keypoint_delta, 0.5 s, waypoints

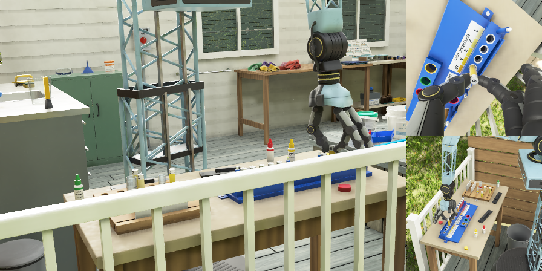R 349 329 1310, 5 100 -3, 78 -6 -62, 10, tips 0 -18 175, 30 97 176, 0 15 178, -30 99 175. Camera 432, -1 21 98, 100 5 0

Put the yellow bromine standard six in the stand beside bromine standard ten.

R499514501509500493494501505t500509497i500500500m500486495r500500500
